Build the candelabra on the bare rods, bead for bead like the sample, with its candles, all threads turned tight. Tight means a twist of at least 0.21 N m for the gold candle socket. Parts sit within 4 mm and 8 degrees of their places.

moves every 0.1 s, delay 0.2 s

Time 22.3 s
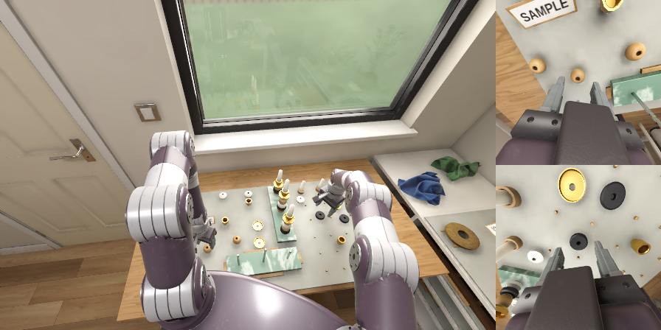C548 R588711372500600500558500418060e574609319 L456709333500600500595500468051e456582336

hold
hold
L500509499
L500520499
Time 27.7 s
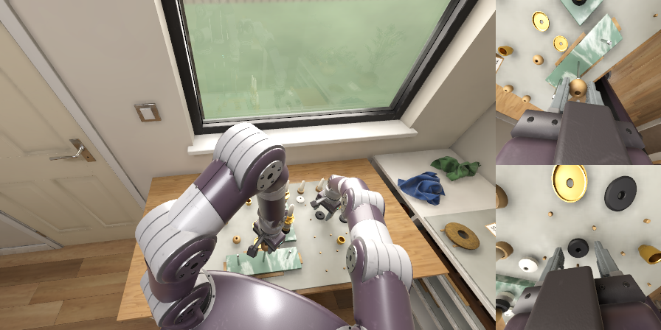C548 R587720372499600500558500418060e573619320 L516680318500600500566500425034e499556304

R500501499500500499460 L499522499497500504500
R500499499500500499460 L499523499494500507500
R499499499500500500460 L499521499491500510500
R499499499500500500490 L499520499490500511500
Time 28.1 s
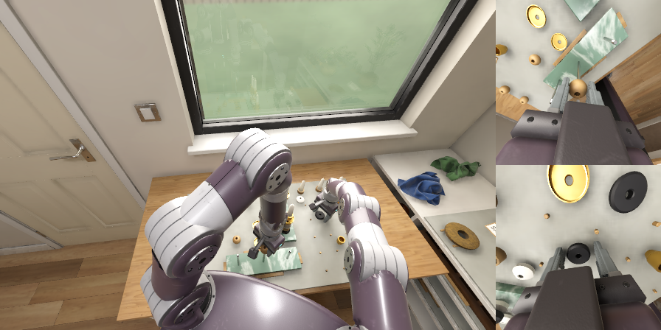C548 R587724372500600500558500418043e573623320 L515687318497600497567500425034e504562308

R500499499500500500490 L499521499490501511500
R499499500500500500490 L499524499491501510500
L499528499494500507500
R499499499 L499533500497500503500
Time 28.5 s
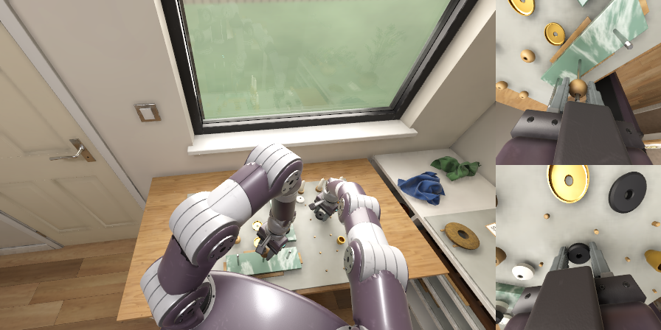C548 R587724372500600500558500418042e573623320 L515697318480596482566500425034e512575315

L499535499499500501500
L499528499
L499519499
L499509500
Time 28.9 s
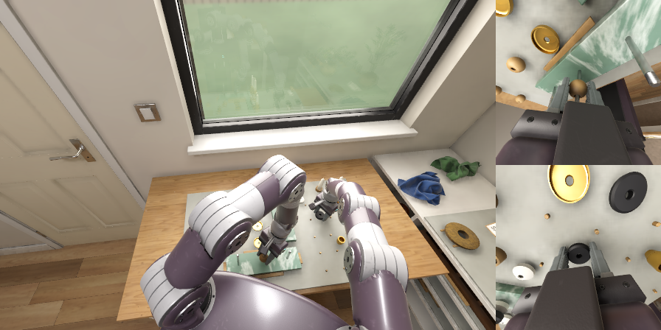C548 R587724372500600500558500418042e573622319 L515711318472593475566500425034e517591320

hold
hold
L499499500501500500515
hold
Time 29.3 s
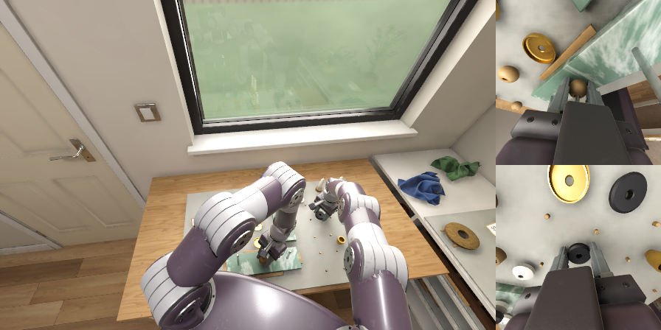C548 R587724372500600500558500418042e573623319 L515716318473593476566500425034e518595321

hold
L500499499
R500496499 L500498499500500499500
R499485499500498500500 L503493502503500496500
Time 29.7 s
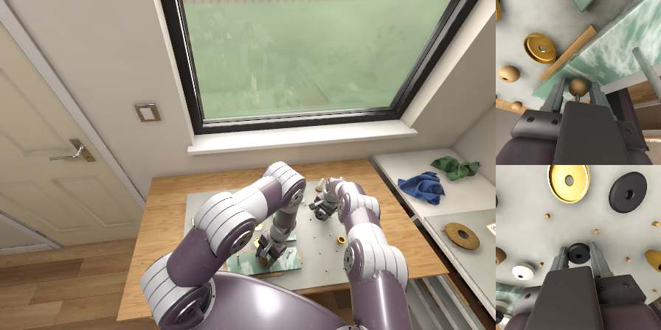C548 R587724372500600500558500418042e573623319 L515716318473593476566500425049e518595321

R498472497500494500500 L506487505506500493500
R494461491500488500500 L508481507509500491500
R489455484500484500500 L510477509511500488500
R483454478499482500500 L512476511511500487500
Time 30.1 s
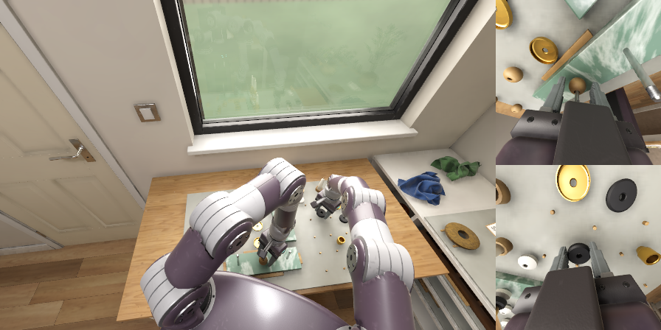C548 R586716371500600500563500422042e573615319 L517713319480596482566500425049e517591319

R478458474499481500500 L511477513511500488500
R473462471499481500500 L503480524508499492500
R470466469498481501500 L494485534503498496500
R467471469498481501500 L488493542501497499500
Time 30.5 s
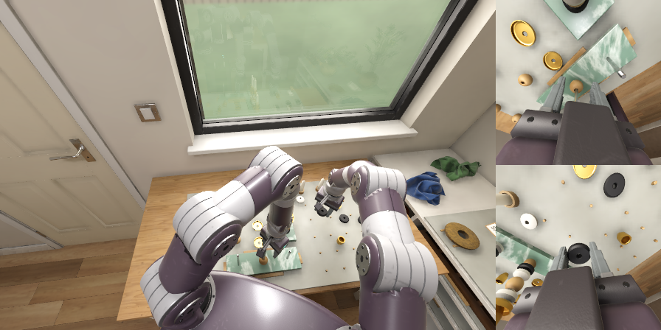C548 R579697362501600501582500443042e569591316 L522702326498600498566500425049e512578316

R464474469499481500500 L486500548500497500500
R461477469499480500500 L485505549500497500500
R458480469499480501500 L485506548501497500507
R456484470499481501500 L485506548501497500500
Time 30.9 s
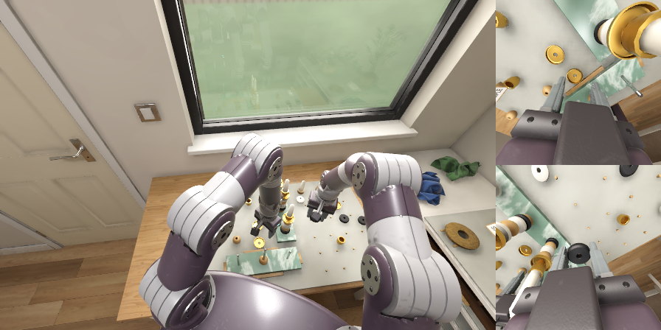C548 R564685349501600501595500468042e561573308 L517700345500600499569499428049e504577324

R455487472499481500500 L485507548
R454491474499481500500 L485508548501498501500
R453494476499481501500 L485508549501497501500
R452497478499481501500 L485508549501497500500
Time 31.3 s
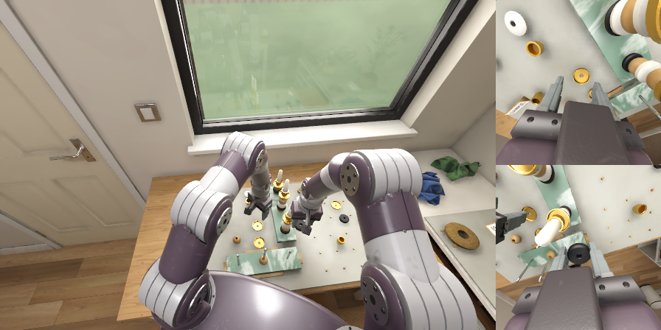C548 R545679337501600501600499497042e550563300 L511703367500600499572499430056e496584335

R452499481499481501500 L486508548501497500500
R452503483499481501500 L486508547500497500500
R456505486500481501500 L487508545501498500500
R467505491500485501500 L489507537501498500500
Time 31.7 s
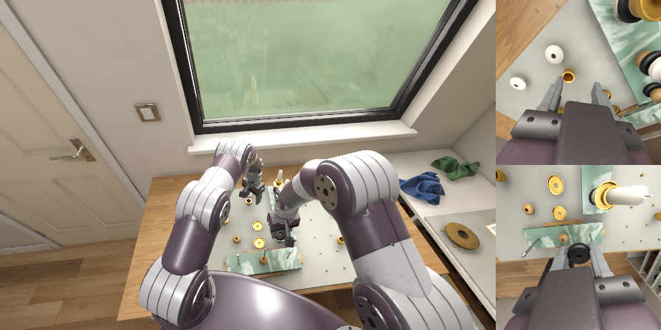C548 R525678328501600500597499525042e537560295 L505707388500600499575499434056e490595344

R480503495499490501500 L492505526501498501500
R490502497500494501500 L497503514
R496501497500497500500
R499500498500499500500
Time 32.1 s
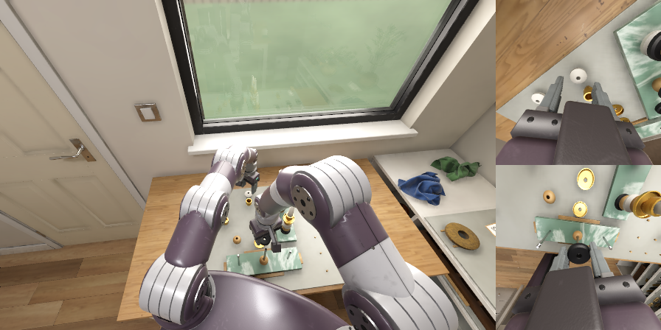C548 R512680325500600500590500544042e529562293 L500709402500600499577500436056e486609349

R499499499
hold
L500499499
hold
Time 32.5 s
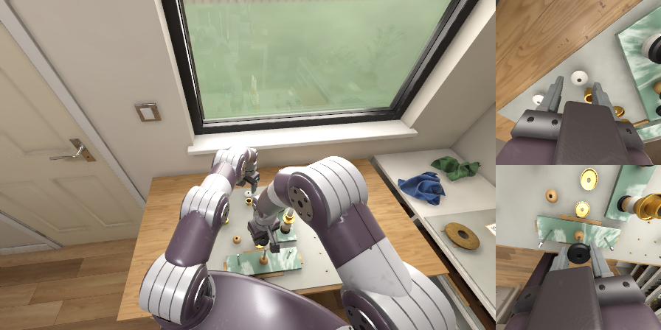C548 R511680325500600500589500545042e527562293 L500710403500600500577500436056e485611349

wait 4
L501498498
hold
hold
hold
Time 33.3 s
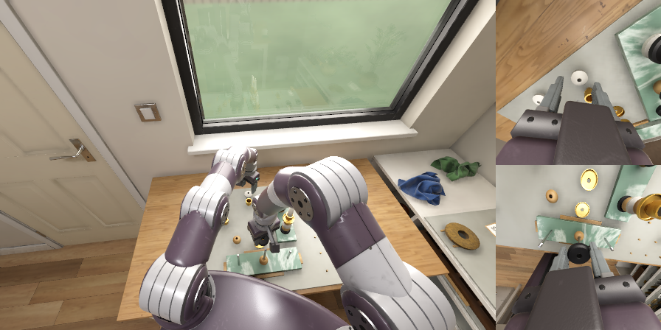C548 R511680325500600500589500545042e527562293 L500709403500600500577500436056e485610349

R505500489 L502509497
R509501480 L502519496
R508502482 L502522497
R505504489 L501520498
R503507494 L501517499
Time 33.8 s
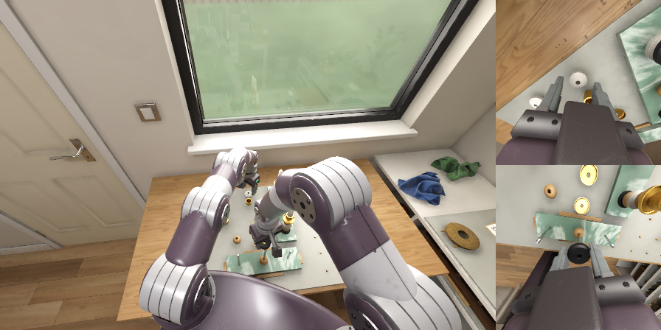C548 R513681321500600500589500545042e528561291 L501714402500600500577500436056e486614349

R501510498499500500507 L500511499
R500514499497500498500 L500505499
R500519498494500496500 L500500499500500499460
R501523498490500495500 L501499499500500499460
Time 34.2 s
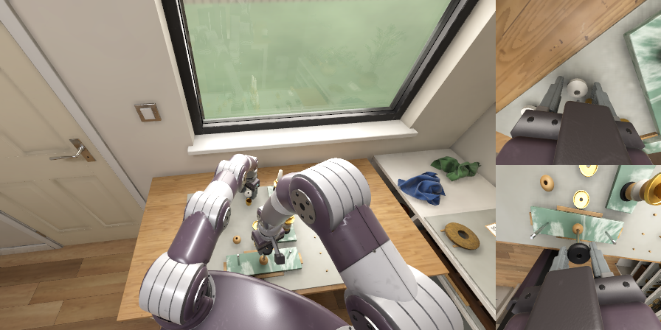C548 R514684318500600499589500545042e528563292 L501722402500600500577500436056e486622349

R501523498487500494500 L501499499500500500460
R501523499486500493500 L500499499500500500490
R501523499487500493500 L500499499500500500490
R501527499491500495500 L500499498500500500490
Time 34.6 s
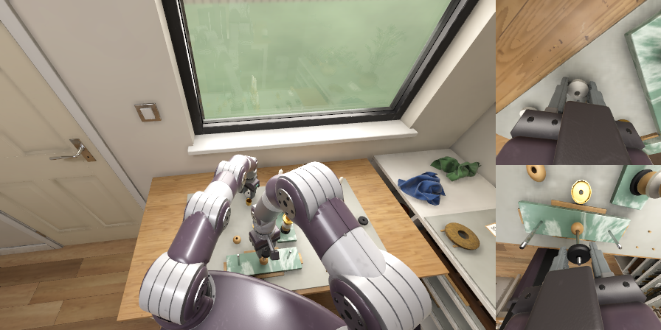C548 R514693318508598484589500545043e524574300 L501722402500600500577500436038e486622349

R501531499495500498500 L501499498
R501526499
R501518499500500500500
R501509499
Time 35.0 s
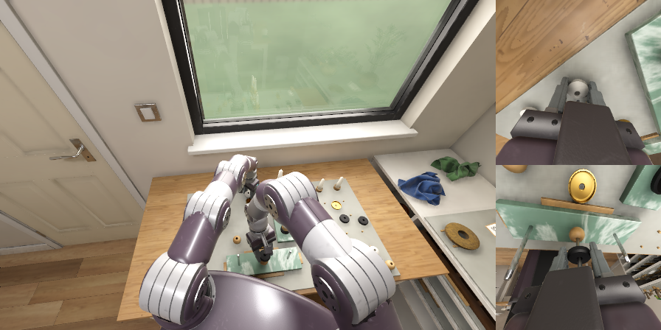C548 R514706318515594469589500545043e520589307 L501722402500600500577499436038e486622349

hold
hold
hold
hold
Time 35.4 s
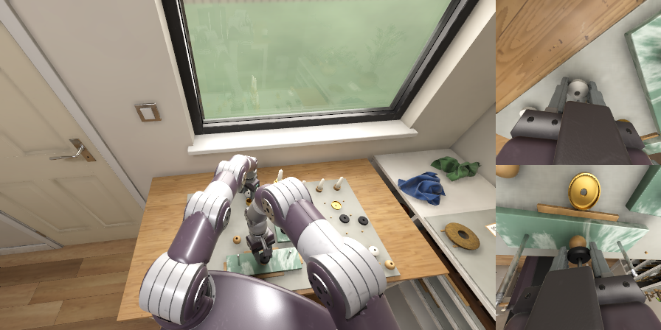C548 R514711318515594469589500545043e519594309 L501722402500600500577499436038e486622349

R501499499500500500515
hold
hold
hold
R500498500501500500500
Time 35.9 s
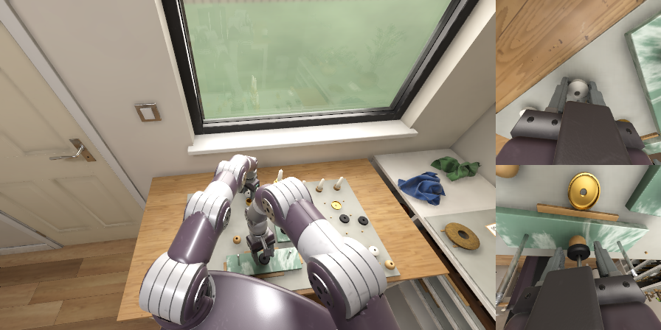C548 R515711318515594469589500545058e519594309 L501722402500600500577499436038e486622349

R498492503505500502500
R496485507509500505500 L500497499
R494478512513500507500 L501485498
R493473515516500508500 L502471495
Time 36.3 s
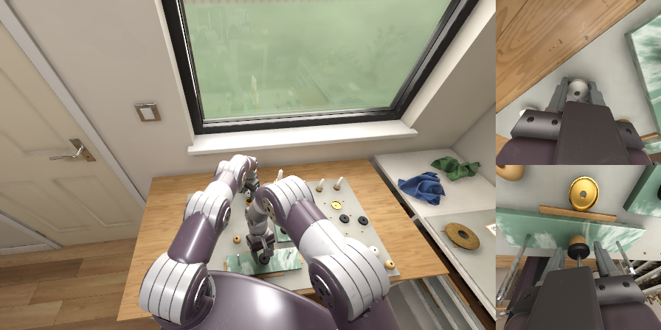C548 R514709319513596474589500545058e520592308 L501722402500600499577499436038e486622349

R494469514515500508500 L505462483500502501500
R498466512513499507500 L507459469500503501500
R515465511508499504500 L510462459500503500500
R533466510503498501500 L511468454499503500500
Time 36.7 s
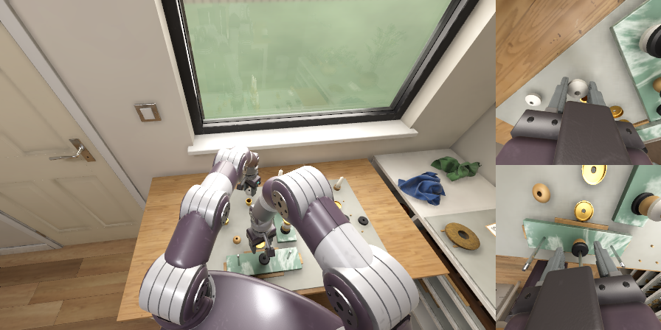C548 R511697325502600495589500545058e523578302 L502710397500600501576500435038e487609348

R546476509 L512473451
R553486508499498499500 L513476449498502500500
R555493505499498499500 L513479449499503500500
R556498503500498499500 L513480448499503500500
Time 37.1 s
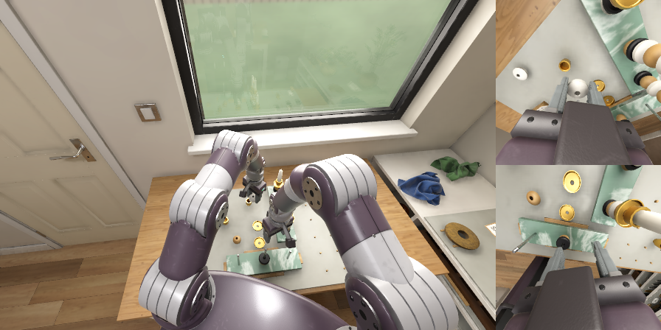C548 R526684331499600501588500548058e534566298 L507697378500600501573500432038e490586340

R557502501500498499500 L513481447499503500500
R556505498500498499500 L513482448499503501500
R556507497 L512483448499503501500
R556509496500498499493 L512484447499503500500
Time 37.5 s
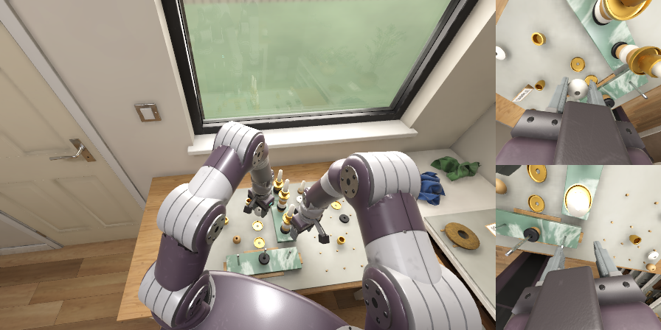C548 R550684332499600500586501550058e550564300 L513688356500600501570501429038e494571328

R555510494 L513485447499503500500
R555511493500498499500 L512486450498503500500
R555513492 L509489460
R554514492499499499500e538514502 L506492472499501500500e501495490
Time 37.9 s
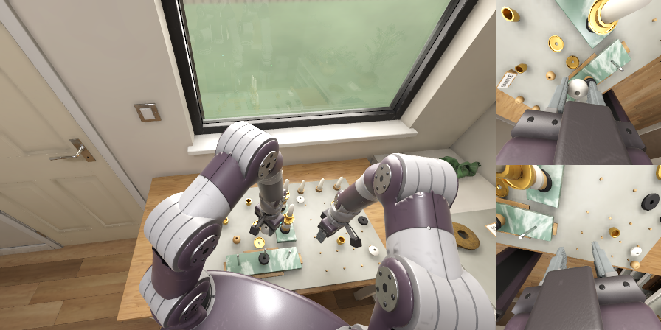C548 R575688331499600501585501553051e566567301 L518682333500600501567501426038e498562314

R553514491499498499500 L503495484e501496489
R553516489500498499500 L502498492500501500500e500499495
R553517487500498499500 L500499495e501500498
R552516487
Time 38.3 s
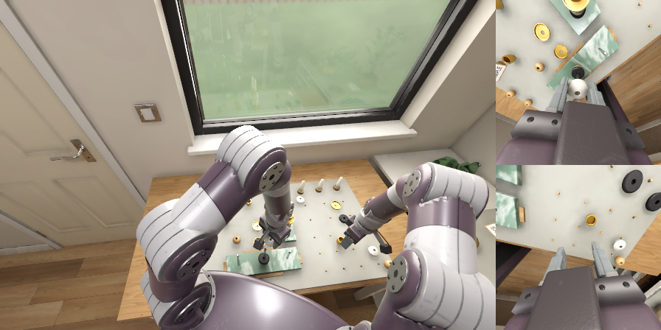C548 R598694327499600500584501555051e582573300 L520679323500600500566500425038e500558305

R551517486500498499500
R551518484
R551518483500498499500
R548518483
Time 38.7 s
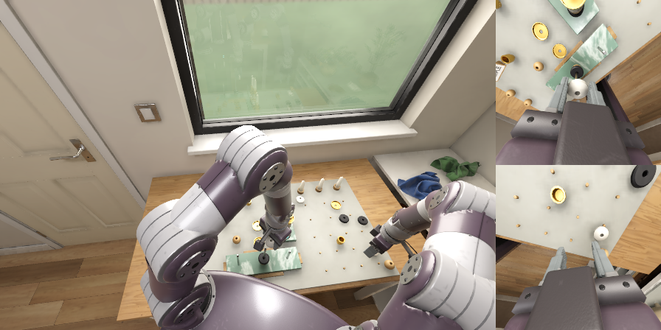C548 R621701321499600500582501557051e597582296 L521679322500600500565500424038e500558305

R540515486500499499500
R529511490
R515506494
hold
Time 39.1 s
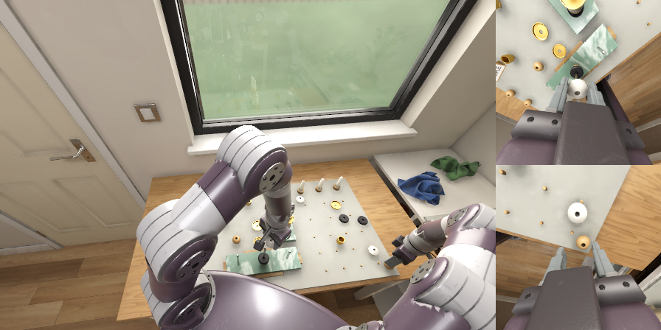C548 R640708315499600500581501559051e609592291 L520679322500600500565500424038e499558305

hold
hold
hold
hold
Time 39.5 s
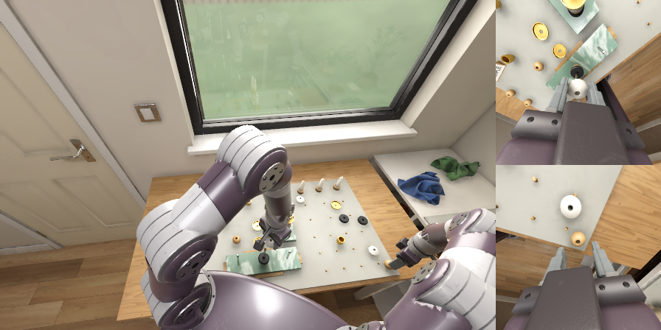C548 R643710314499600500581500559051e611595289 L520679322500600500565500424038e500558305

R499499499
R498499499 L498500500
hold
L498499500
L498499500
hold
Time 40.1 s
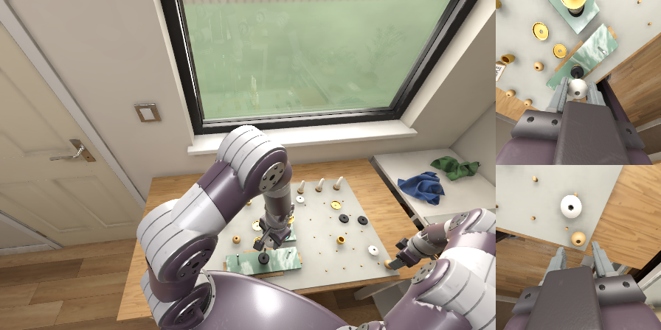C548 R643710314500600500581500559051e611595289 L520679323500600500565500424038e500558305

hold
R498509501 L492500493
R498519502500500499500 L485501488
R498522501 L487502489
R498521500 L492504493
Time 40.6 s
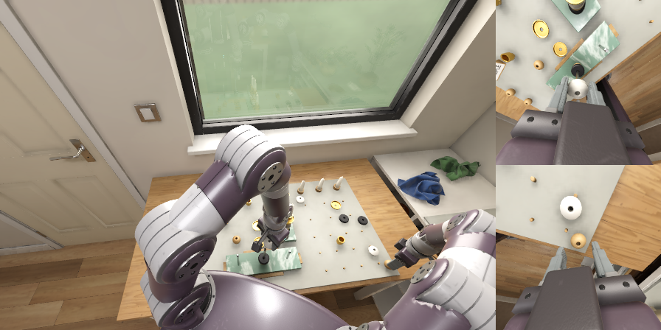C548 R642713315499600500581500559051e612596290 L518679321500600500565500424038e499557305

R499516500 L496507497
R500511500 L498510499499500500506
L498515499498500502500
R499500499500500500460 L498520500497500504500
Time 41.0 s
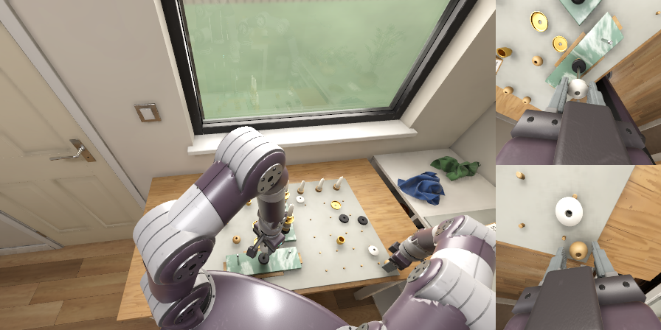C548 R642721315500600500581500559051e612605291 L515682319500600500565500424038e499558305

R499499500500500500460 L498523499494500507500
R499499500500500500460 L498522499491500510500
R498499500500500500490 L498521499490500511500
R498499499500500500490 L498521499490500511500
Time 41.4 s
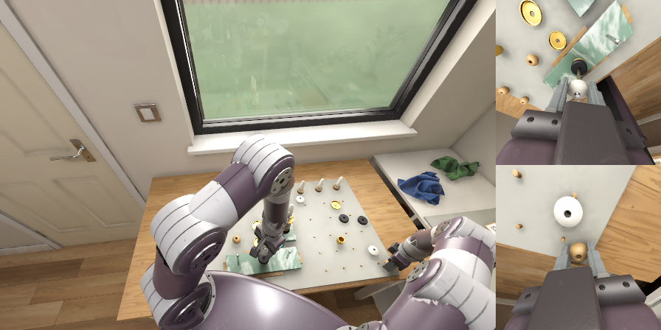C548 R643722315500600500581500559034e612606291 L515691319491599492565500424039e505566310

R499499499500500500490 L498520499492500509500
L499520499494500507500
L499518500
L499515500
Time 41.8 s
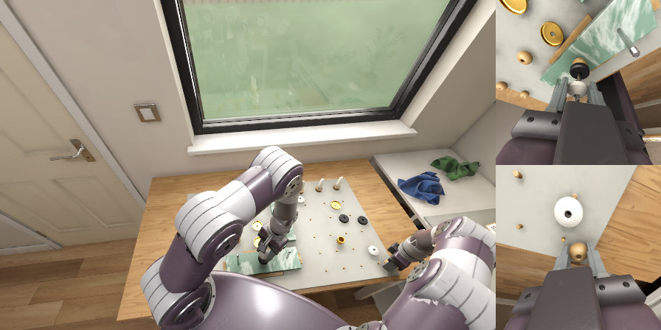C548 R642722315500600500581500559034e612606291 L515701318475594478565500424039e512579316

L499508500
L499502500
hold
hold
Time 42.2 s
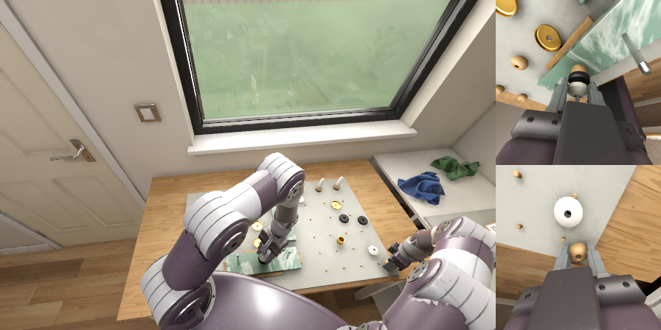C548 R642722315500600500581500559034e612606291 L515706318474594477565500424039e515586319

L499499500500500500515
hold
hold
hold
R496492500 L500496500502500498500
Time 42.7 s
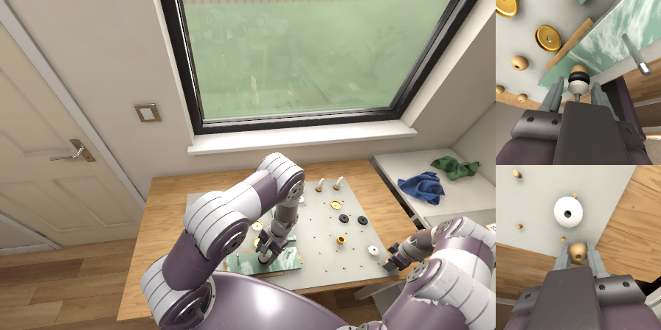C548 R642722315500600500581500559034e612606291 L515706318474594477565500424054e515586319

R492481500 L504491503505500495500
R482472501 L507484507507500491500
R467469503500501500500 L510478509510500488500
R456470504500502500500 L511475511511500487500
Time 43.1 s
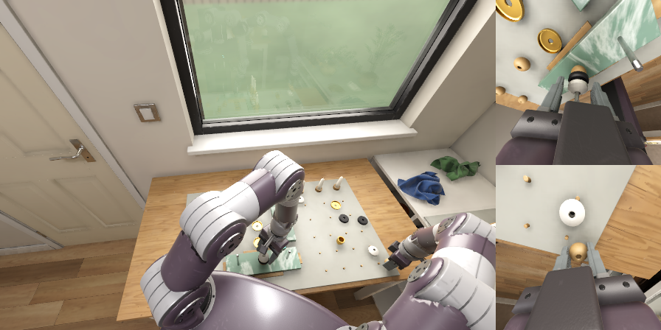C548 R640717315500600500581500559034e611602291 L516704319478596481565500424054e514583317

R452472504 L512475511511500487500
R451474504499502501500 L503479517509500490500
R451476504 L486486527505500495500
R449478504500502501500 L473495535
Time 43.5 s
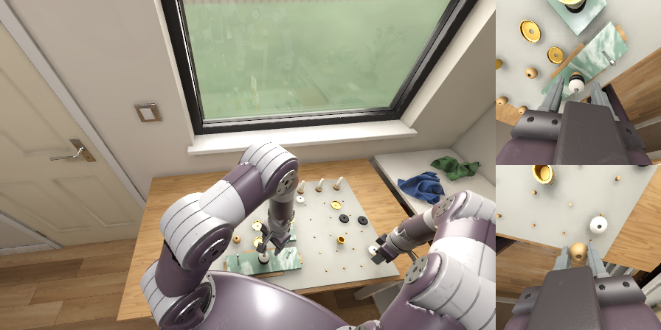C548 R622705317501600500582499557034e602586294 L522693325498600497565500424054e508571313

R448478504 L468502539
R448479503500501501500 L467507540
R448481502500502501500 L467508539
R448482502 L467509539
